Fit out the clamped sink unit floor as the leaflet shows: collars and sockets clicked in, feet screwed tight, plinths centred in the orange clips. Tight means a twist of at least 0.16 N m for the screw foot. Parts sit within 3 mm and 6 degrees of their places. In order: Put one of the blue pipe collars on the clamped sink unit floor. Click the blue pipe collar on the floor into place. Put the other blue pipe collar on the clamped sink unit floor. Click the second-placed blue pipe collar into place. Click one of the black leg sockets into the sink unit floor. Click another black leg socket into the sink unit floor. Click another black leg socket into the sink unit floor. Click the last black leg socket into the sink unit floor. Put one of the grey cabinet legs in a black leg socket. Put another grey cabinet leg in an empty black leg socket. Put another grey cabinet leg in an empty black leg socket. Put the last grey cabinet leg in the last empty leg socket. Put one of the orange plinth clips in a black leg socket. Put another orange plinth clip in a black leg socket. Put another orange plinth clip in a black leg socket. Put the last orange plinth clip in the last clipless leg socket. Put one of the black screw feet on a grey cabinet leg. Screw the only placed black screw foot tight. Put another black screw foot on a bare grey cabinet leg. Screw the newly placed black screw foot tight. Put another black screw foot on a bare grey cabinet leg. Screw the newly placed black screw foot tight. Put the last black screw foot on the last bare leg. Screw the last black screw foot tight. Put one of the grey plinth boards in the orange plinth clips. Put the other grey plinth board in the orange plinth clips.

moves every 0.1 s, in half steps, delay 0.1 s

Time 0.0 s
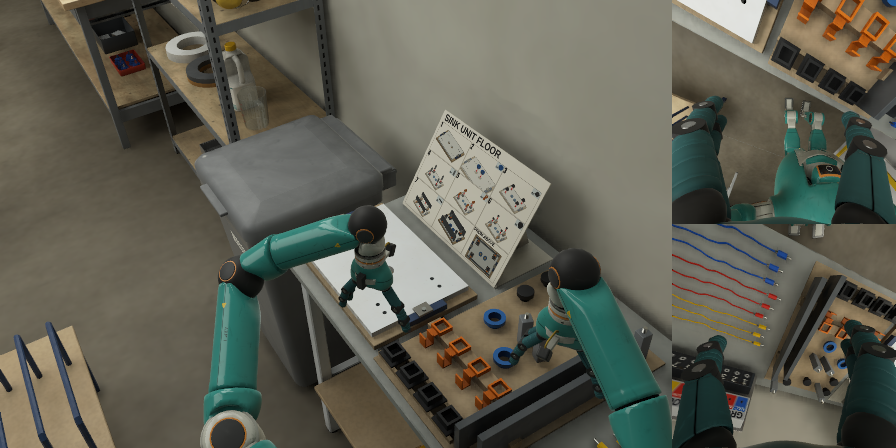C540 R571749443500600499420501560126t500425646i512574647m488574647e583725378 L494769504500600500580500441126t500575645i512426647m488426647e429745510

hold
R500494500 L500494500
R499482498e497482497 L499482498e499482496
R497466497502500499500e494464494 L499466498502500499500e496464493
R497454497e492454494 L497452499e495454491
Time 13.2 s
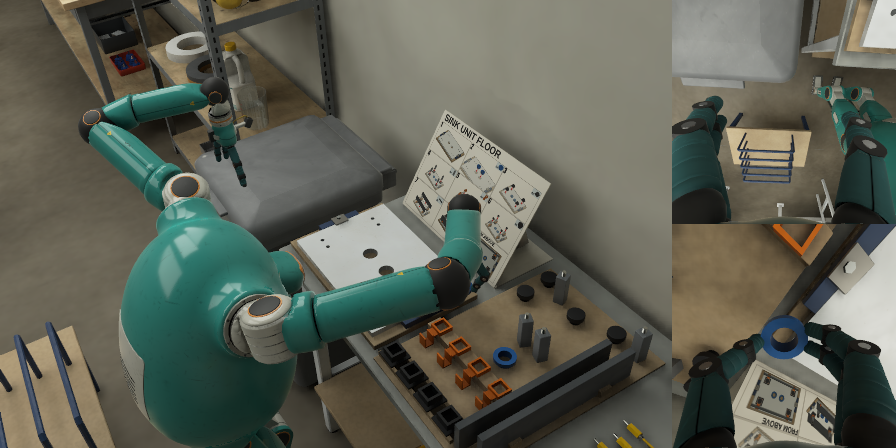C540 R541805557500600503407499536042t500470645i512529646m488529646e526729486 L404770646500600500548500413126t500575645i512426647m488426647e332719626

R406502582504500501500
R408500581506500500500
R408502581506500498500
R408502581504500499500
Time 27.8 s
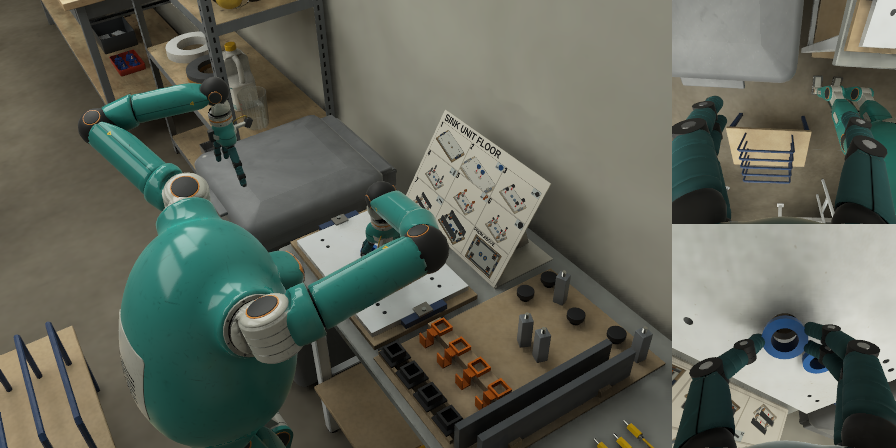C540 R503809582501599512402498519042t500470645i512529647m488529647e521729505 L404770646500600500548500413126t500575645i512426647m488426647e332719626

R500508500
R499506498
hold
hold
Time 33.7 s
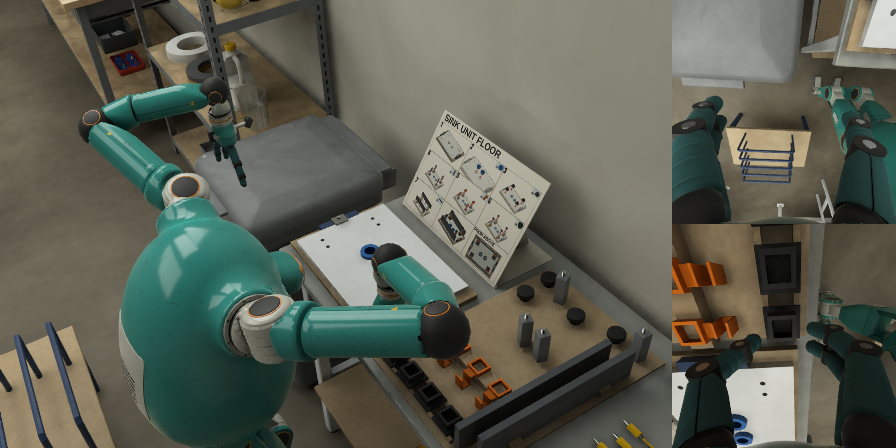C540 R503805515499600498412498452050t500466645i512533647m488533647e522723447 L404770646500600500548500413126t500575645i512426647m488426647e332719626

R500500500
hold
hold
R501508502
R501518502
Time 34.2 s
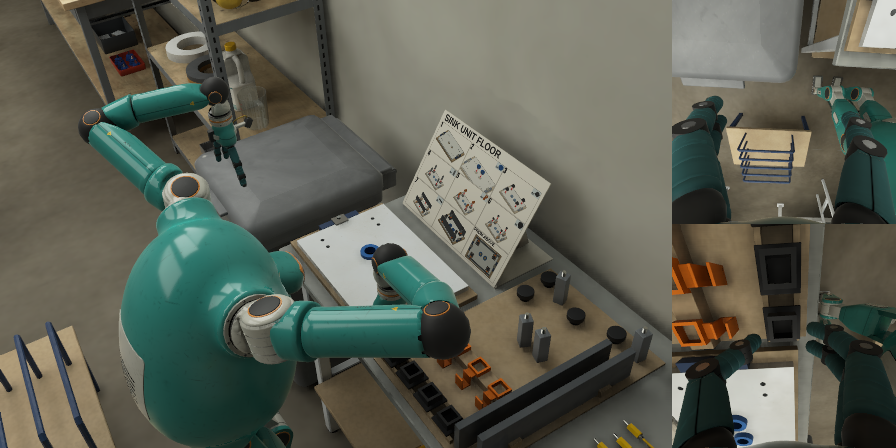C540 R503805515499600498412498452050t500466645i512533647m488533647e522723448 L404770646500600500548500413126t500575645i512426647m488426647e332719626

R502530499
R502536499e505512511
R500532500
R501520502
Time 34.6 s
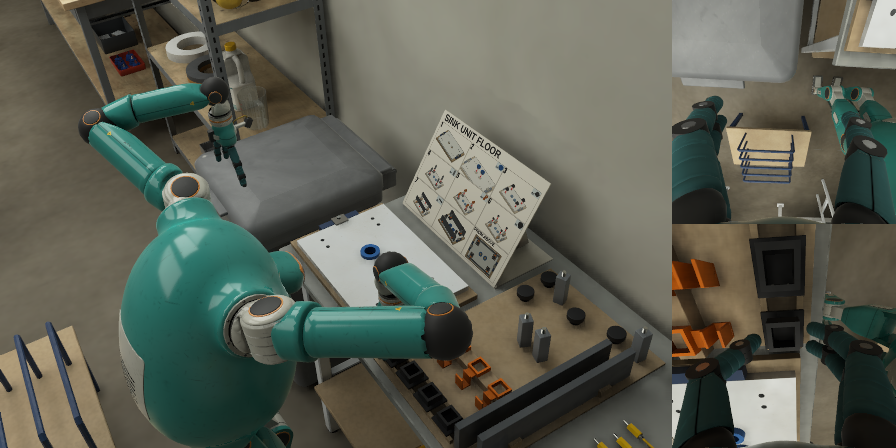C540 R504811515499600498412498452050t500466645i512533647m488533647e523725449 L404770645500600500548500413126t500575645i512426647m488426647e332719626

R500512500
hold
hold
hold
Rt500508500i500491500m500491500
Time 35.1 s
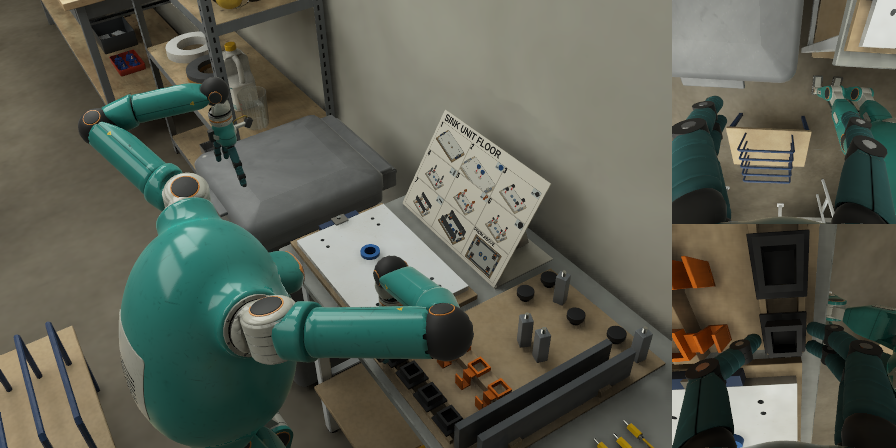C540 R504813515499600498412498452050t500466645i512533647m488533647e524727450 L404770646500600500548500413126t500575645i512426647m488426647e332719626

Rt500512500i500487500m500487500
Rt500509500i500492500m500492500
Rt500505499i500496499m500496499
Rt500512496i500491497m500491497
Rt500519493i500486495m500486495
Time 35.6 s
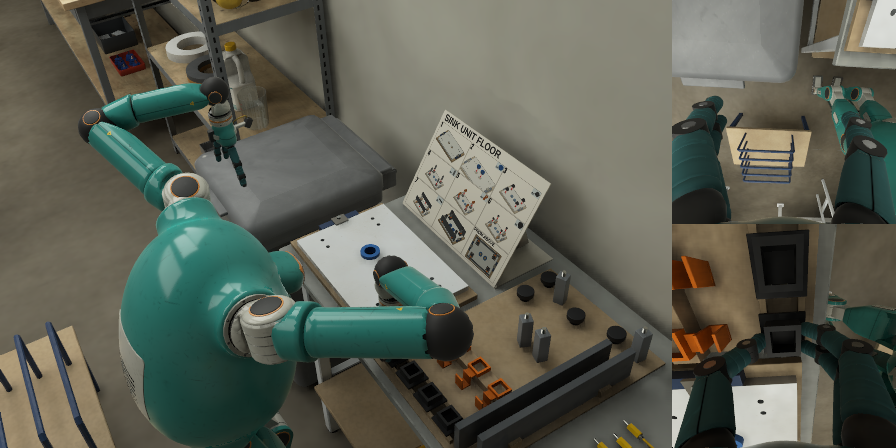C540 R504813515499600498412498452034t500473646i512525647m488525647e524727450 L404770646500600500548500413126t500575645i512426647m488426647e332719626

Rt500519493i500485495m500485495
Rt500520493i500484495m500484495
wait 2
R500488500
R499474503
R495452510
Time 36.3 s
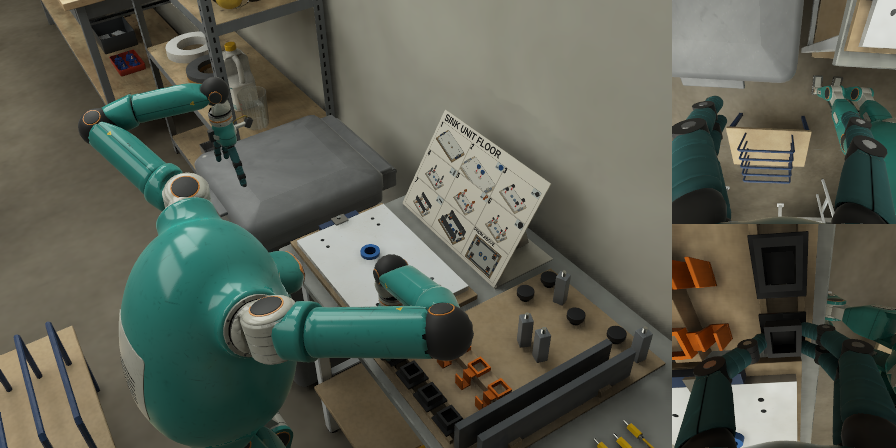C540 R504812515499600498412498452032t500475645i512524647m488524647e524726450 L404770646500600500548500413126t500575645i512426647m488426647e332719626

R491440524
R477454560
R462478593e519488609
R455494612e516496633
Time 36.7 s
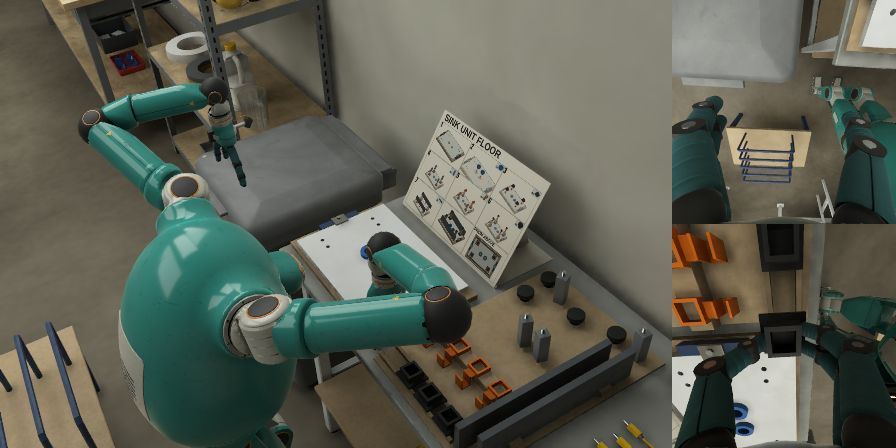C540 R500802524499600498412498452032t500475645i512524647m488524647e524722455 L403770645500600500548500413126t500575645i512426647m488426647e332719626

R454500615e506502632
R453502613e494506630
R453500611e484506622
R453500611e476510617
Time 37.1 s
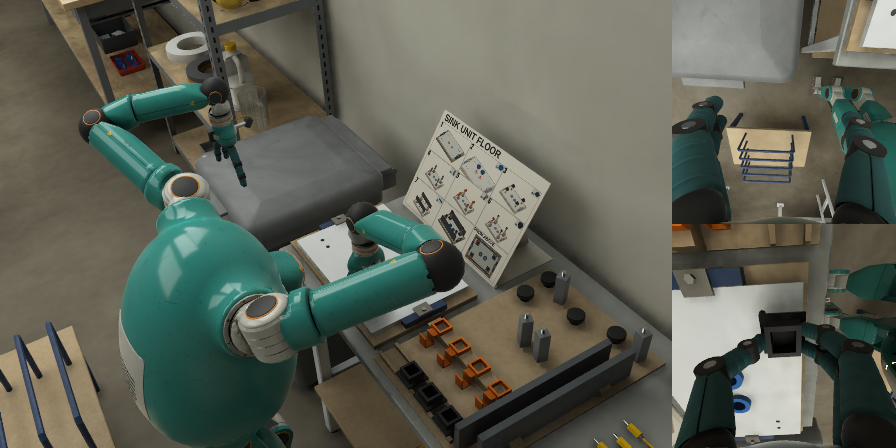C540 R490802549499600497412498452032t500475645i512524647m488524647e525721484 L404770646499600500548501413126t500575645i512426647m488426647e332719626

R453500613e466510611
R454500615503498501500e457512605
R453500613
R453502613
